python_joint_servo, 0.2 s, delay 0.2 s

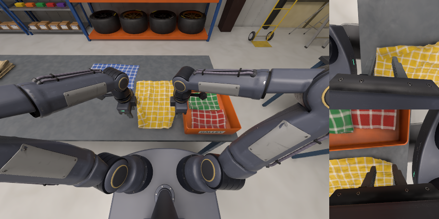R joints 3 20 45 115 -31 69 -32, 329 -70 962, 0 -1 -100, -100 0 0, 39. L joints -15 4 4 120 -22 64 -60, 330 171 962, 0 1 -100, 100 0 0, 39. Torso joints 453. Base. Head 0 58. Camera 41 0 1452, 53 0 -85, 0 -100 0
right.servo_j([0.047, 0.344, 0.780, 2.008, -0.540, 1.199, -0.559])
right.gripper.move(0.039)
left.servo_j([-0.269, 0.077, 0.066, 2.096, -0.383, 1.118, -1.042])
left.gripper.move(0.039)
torso.move(0.453)
base.move(0.000, 0.000, 0.000)
head.move(-0.001, 1.012)

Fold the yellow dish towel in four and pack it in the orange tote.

right.servo_j([-0.038, 0.472, 0.767, 2.039, -0.636, 1.126, -0.392])
right.gripper.move(0.047)
left.servo_j([-0.285, 0.169, 0.059, 2.106, -0.402, 1.027, -0.839])
left.gripper.move(0.036)
head.move(0.000, 1.011)
